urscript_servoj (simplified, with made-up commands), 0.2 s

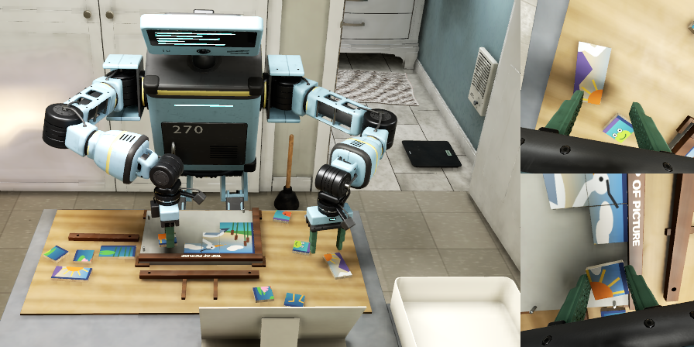R joints 124 24 -104 97 -84 79 -27, 500 -86 64, 0 0 -100, 99 15 0, 47. L joints 113 52 -89 90 88 -90 -131, 550 331 70, 0 1 -100, 18 -98 -1, 63. Torso joints 418. Base. Camera 1920 44 1173, -84 6 -54, 5 100 4
right: servoj([2.1632, 0.4233, -1.8171, 1.6911, -1.4596, 1.3706, -0.4775])
right: rq_move(146)
left: servoj([1.9801, 0.9058, -1.5547, 1.5716, 1.5410, -1.5633, -2.2923])
left: rq_move(109)
set_torso([0.418])
set_base([0.000, 0.000, 0.0000])

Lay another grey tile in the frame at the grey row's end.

right: servoj([2.1581, 0.3961, -1.8158, 1.6973, -1.4632, 1.3615, -0.3343])
right: rq_move(156)
left: servoj([1.9627, 0.9322, -1.5446, 1.5128, 1.5366, -1.5483, -2.3618])
